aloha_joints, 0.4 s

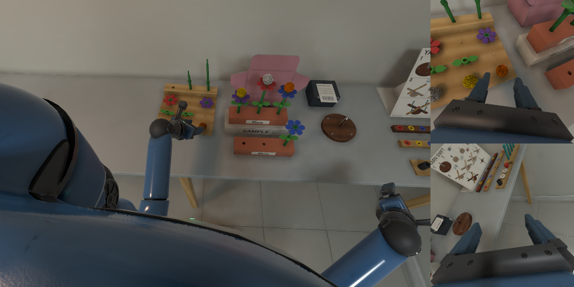R joints 30 -15 128 0 -58 -158, 453 -432 962, 71 -41 -57, -65 -70 -30, 94. L joints 22 -8 114 24 -70 145, 509 293 883, 67 -15 -73, -22 -98 0, 52. Torso joints 695. Base. Camera 90 26 1604, 45 19 -87, 39 -92 0
[0.378, -0.138, 1.986, 0.423, -1.220, 2.525, 0.55, 0.524, -0.261, 2.236, 0.001, -1.017, -2.763, 1.00, 0.695, 0.000, 0.000, 0.000]

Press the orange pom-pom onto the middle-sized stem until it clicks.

[0.306, -0.046, 1.831, 0.390, -1.134, 2.566, 0.55, 0.526, -0.262, 2.238, 0.003, -1.017, -2.764, 1.00, 0.695, 0.000, 0.000, 0.000]
